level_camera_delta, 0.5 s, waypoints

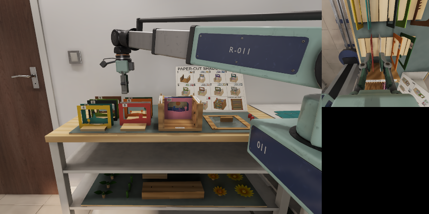R -169 128 806, 0 100 0, 2 0 100, 21. Base. Camera 1108, 0 25 97, 100 1 0

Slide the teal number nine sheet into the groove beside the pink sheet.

R390520484500500500500 B499500500
